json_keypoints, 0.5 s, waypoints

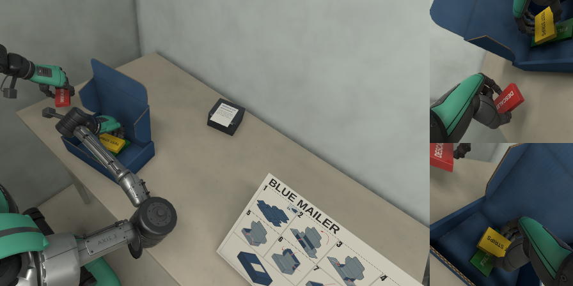R 446 91 68, 1 0 -100, 93 38 1, 45, tips 15 16 125, 21 76 125, 4 76 125, -13 76 121, -28 73 109. L 434 320 126, 17 28 -94, -87 50 -1, 25, tips 15 -19 124, 15 -73 125, 6 -45 62, -10 -42 56, -22 -42 51. Base. Camera 209 -495 775, 54 35 -76, 66 -74 13
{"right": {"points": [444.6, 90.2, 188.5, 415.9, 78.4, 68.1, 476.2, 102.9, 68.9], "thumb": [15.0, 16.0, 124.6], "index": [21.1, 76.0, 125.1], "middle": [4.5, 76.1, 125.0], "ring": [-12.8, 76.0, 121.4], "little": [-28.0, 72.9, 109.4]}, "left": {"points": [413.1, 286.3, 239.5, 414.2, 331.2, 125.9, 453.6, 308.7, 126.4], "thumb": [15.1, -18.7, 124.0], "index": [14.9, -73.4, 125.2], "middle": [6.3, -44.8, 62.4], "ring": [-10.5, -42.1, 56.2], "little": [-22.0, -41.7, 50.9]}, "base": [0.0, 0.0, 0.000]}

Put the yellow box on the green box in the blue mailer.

{"right": {"points": [446.6, 90.9, 156.7, 424.9, 82.0, 36.3, 471.9, 101.0, 37.1], "thumb": [15.3, 27.2, 122.6], "index": [21.0, 69.7, 124.2], "middle": [4.7, 72.1, 124.3], "ring": [-12.6, 74.5, 121.8], "little": [-27.9, 72.8, 109.4]}, "left": {"points": [412.3, 286.1, 239.6, 421.0, 327.4, 126.2, 446.9, 312.1, 126.7], "thumb": [16.0, -30.6, 122.1], "index": [16.1, -62.9, 123.4], "middle": [6.3, -44.3, 63.1], "ring": [-10.7, -42.3, 56.1], "little": [-21.4, -41.3, 51.1]}, "base": [-0.9, -0.5, 0.000]}
